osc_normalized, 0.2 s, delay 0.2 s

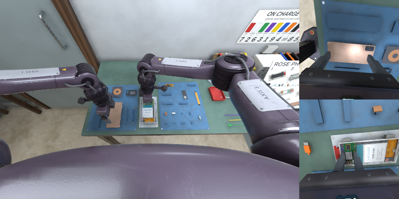R 470 12 30, 0 0 -100, -100 -2 0, 23. L 384 217 59, 0 0 -100, 100 1 0, 104. Base. Head 0 60. Camera 122 2 659, 49 0 -87, 0 -100 0

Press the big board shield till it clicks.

[0.002, 0.000, 0.015, 0.000, 0.000, 0.000, 1.00, 0.000, 0.000, 0.000, 0.000, 0.000, 0.000, -0.89, 0.000, 0.000, 0.000, 0.000, 0.000]
